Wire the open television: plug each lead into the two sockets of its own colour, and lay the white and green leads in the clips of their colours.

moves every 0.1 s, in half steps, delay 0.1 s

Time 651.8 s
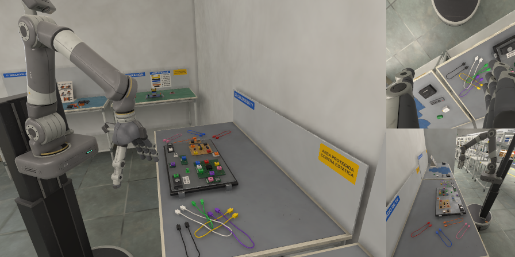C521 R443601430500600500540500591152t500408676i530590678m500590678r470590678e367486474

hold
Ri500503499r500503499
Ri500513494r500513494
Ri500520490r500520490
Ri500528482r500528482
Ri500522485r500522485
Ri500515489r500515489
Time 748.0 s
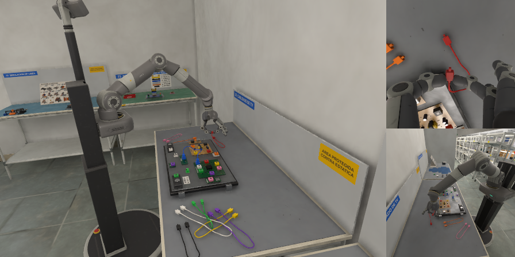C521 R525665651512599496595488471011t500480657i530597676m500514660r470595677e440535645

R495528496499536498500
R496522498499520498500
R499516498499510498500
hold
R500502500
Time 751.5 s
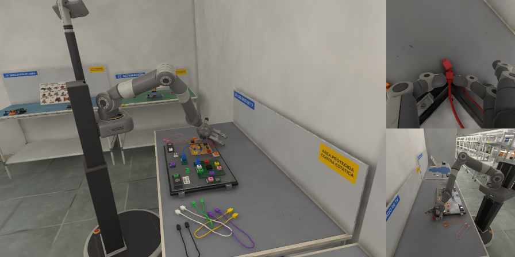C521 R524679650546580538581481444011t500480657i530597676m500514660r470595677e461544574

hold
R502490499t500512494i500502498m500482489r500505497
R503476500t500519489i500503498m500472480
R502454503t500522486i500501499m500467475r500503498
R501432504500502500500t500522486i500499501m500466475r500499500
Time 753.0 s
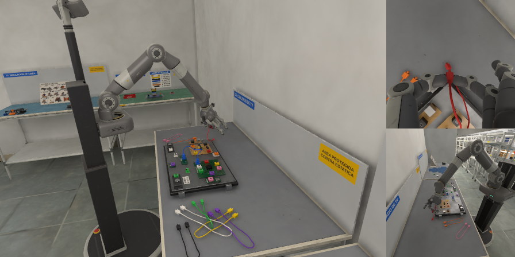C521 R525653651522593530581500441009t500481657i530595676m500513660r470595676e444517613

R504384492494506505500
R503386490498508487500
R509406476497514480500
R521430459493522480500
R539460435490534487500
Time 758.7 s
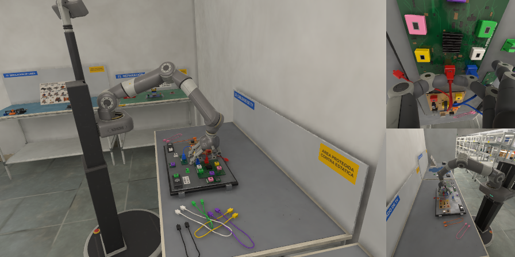C521 R509666558483595526403488480009t500482656i530595676m500514659r470595676e463545598

hold
R498524504
hold
hold
R496528505
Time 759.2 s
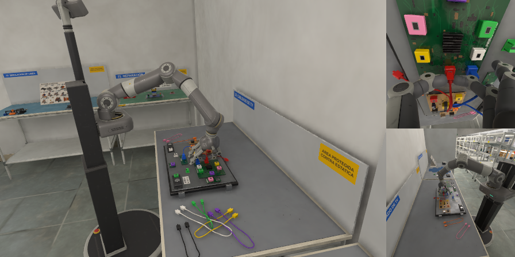C521 R509666558483595525403488480010t500482656i530595676m500514659r470595676e463545598

R498532507
R498534507
hold
hold
R498514504502500499500
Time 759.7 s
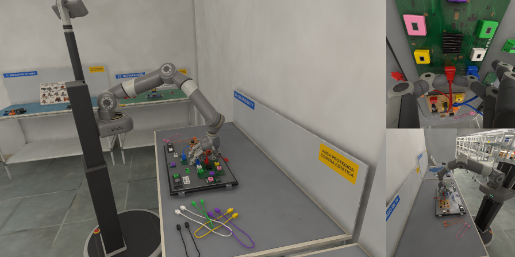C521 R509667558481595525403486480009t500482656i530595676m500514659r470595676e463546598

R500502500
R500500500500500497500
hold
hold
Rt500522487
Rt500516491i500507497m500473482r500508497
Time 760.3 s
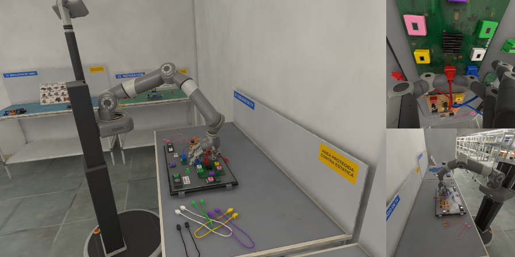C521 R509666558481595525403486480009t500482657i530595676m500514660r470595676e463546599

Rt500505497i500520489m500491494r500520489
R500502500500500500500t500497501i500523486m500504500r500527483
Rt500496501i500519487m500506500r500521485
Rt500496502i500514489m500506501r500513490
R498500501t500496501m500506501
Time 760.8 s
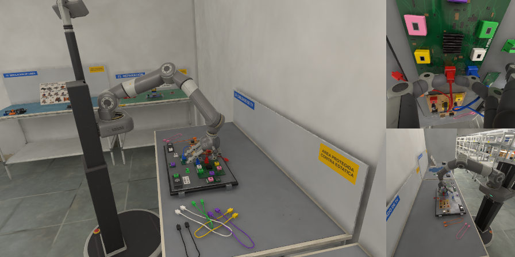C521 R509666558482595525403486480015t500479657i530618662m500517659r470622660e463546598

R498500501t500498500r500503497
Rt500499500
Rt500501500m500504501
hold
Rm500504502
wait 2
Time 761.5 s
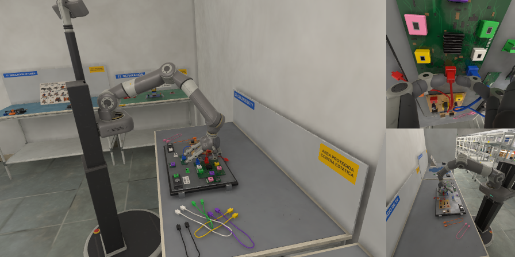C521 R509666559481595525403486480019t500478658i530625657m500520660r470625657e463546599

R497498500
R497496500502500499500
R498494501
R498492501500502497500
hold
Rm500502501
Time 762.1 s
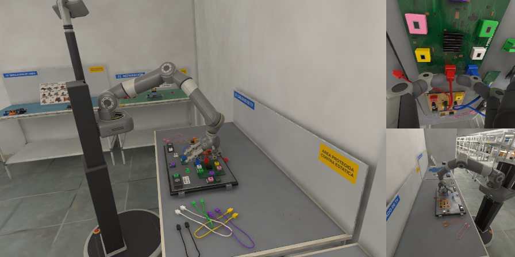C521 R509665559483595526403488480020t500478658i530625657m500521661r470625657e463545598

hold
hold
Rt500505500m500495500
Rm500494499
Rm500494499
Rt500498500m500494499
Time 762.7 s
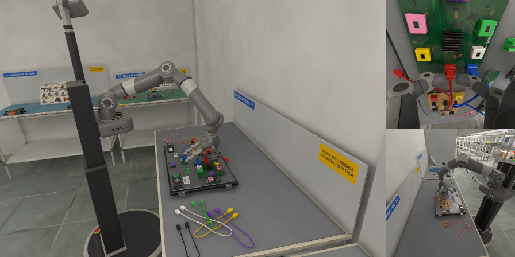C521 R509665559483595526403488480014t500480658i530625657m500518661r470625657e463544599

Rt500503498i500499501m500493497r500499501
Rt500512492i500494505m500479487r500494505
Rt500521487i500493506m500469477r500493506
Rt500523485i500493506m500466474r500493506
Ri500492506r500492506
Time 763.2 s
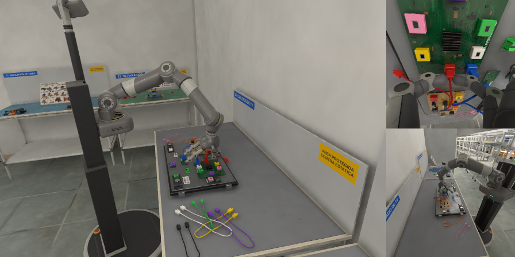C521 R509665559483595526403488480009t500482657i530621660m500514659r470621660e463544599

Ri500492506r500492506
Rt500523485i500492506m500466474r500492506
Ri500492505r500492505
Ri500492505r500492505
R498504501i500493504m500465474r500492505
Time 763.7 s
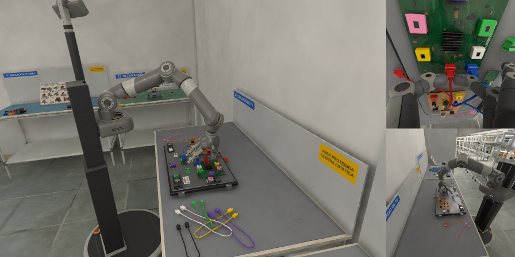C521 R509665559483595526403488480009t500483658i530610669m500514660r470610669e462544599

R498508501i500492504r500492505
R498512501
R498516501i500494503r500497502
R498520504i500494502r500499500
R498524504
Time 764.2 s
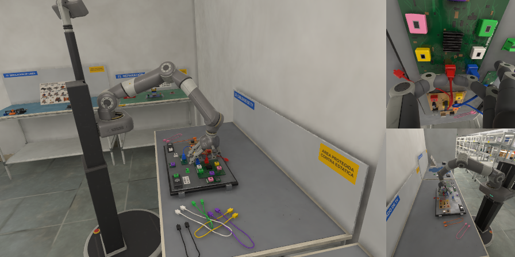C521 R509665559483595525403488481009t500483657i530599674m500515660r470600675e463545599

R498526504
Rr500498501
hold
hold
R498512501
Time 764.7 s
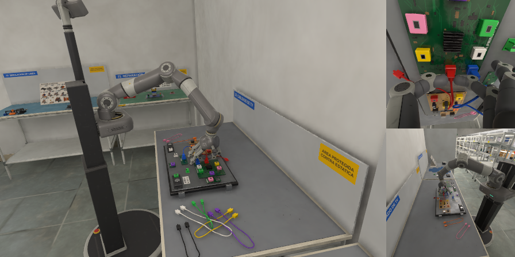C521 R509666559484595525403489481009t500483657i530594676m500516660r470598675e463545599

R497502500
R497500500
hold
hold
Rt500520487i500503499m500468477r500502499
Rt500510493i500512494m500482488r500513492
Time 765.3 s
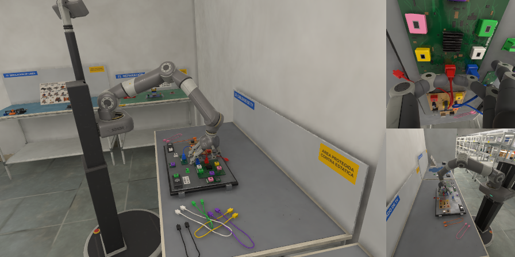C521 R509665559483595526403488480009t500483658i530594676m500515660r470597676e462544599

Rt500497499i500522487m500501498r500517490
Rt500492500i500521487m500508500r500522485
Rt500491501i500516490m500510501r500516489
Rt500492501i500509494m500510501r500512490
Rt500497501i500507494m500508501
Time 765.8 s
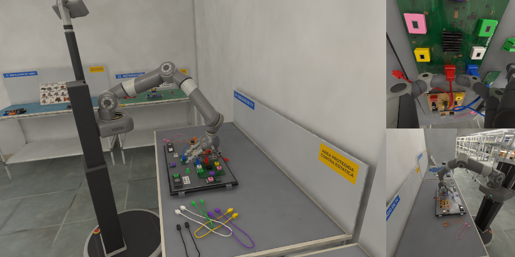C521 R509666559483595526403488480021t500476658i530619661m500520660r470620661e463544599

R500498500m500507501r500503497
Rt500501500
hold
hold
hold
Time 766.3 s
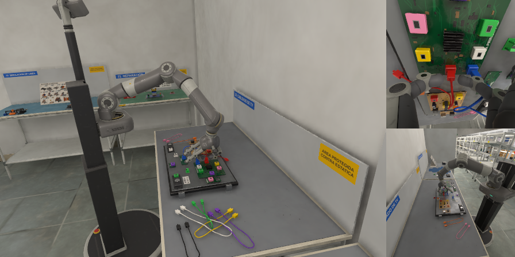C521 R509666559483595526403488480027t500474658i530624657m500524660r470624657e463545599

R500486490m500503501
R501472479
R505454474m500502501
R509440473500498500500m500498500
R514420482498494501500m500497500
